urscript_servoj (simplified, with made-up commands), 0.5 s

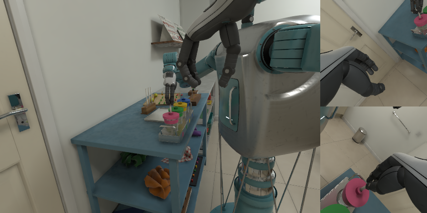R joints 53 46 -40 137 80 -77 -6, 357 -95 176, 5 10 -99, 19 98 11, 0, tips 16 41 125, 21 53 125, 4 55 126. L joints 102 106 -52 138 117 -80 8, 299 338 330, 0 0 -100, -87 50 0, 34, tips 15 -22 124, 21 -71 125, 5 -72 126. Torso joints 273. Base. Camera 382 656 378, 3 -96 -28, -100 -1 -7
right: servoj([0.9198, 0.8081, -0.6953, 2.3896, 1.3876, -1.3398, -0.1031])
right: rq_move(255)
right: set_thumb([0.016, 0.041, 0.125])
right: set_index([0.021, 0.053, 0.125])
right: set_middle([0.004, 0.055, 0.126])
left: servoj([1.7799, 1.8478, -0.9060, 2.4007, 2.0336, -1.4019, 0.1481])
left: rq_move(164)
left: set_thumb([0.015, -0.022, 0.124])
left: set_index([0.021, -0.071, 0.125])
left: set_middle([0.005, -0.072, 0.126])
set_torso([0.273])
set_base([0.000, 0.000, 0.0000])

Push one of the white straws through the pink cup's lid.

right: servoj([0.8663, 0.8355, -0.6860, 2.4030, 1.3655, -1.2891, -0.1377])
right: set_thumb([0.014, 0.045, 0.123])
right: set_index([0.021, 0.052, 0.124])
right: set_middle([0.004, 0.052, 0.125])
left: servoj([1.7802, 1.8472, -0.9050, 2.4013, 2.0343, -1.4022, 0.1496])
left: rq_move(165)
left: set_thumb([0.015, -0.023, 0.124])
left: set_index([0.021, -0.071, 0.126])
set_base([0.000, 0.000, -0.0002])
